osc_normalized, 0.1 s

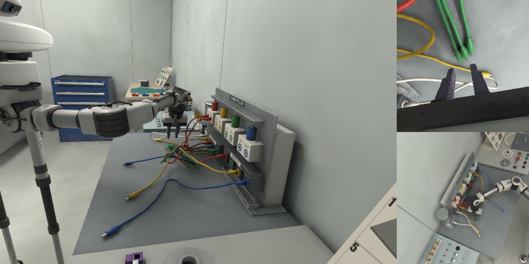R 687 345 865, -17 30 -94, -90 -44 3, 29. Base. Camera 926 -680 1240, -10 94 -32, 99 13 5

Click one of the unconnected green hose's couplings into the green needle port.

[-0.006, -0.010, -0.027, 0.000, 0.000, 0.029, 0.69, 0.000, 0.000, 0.000]
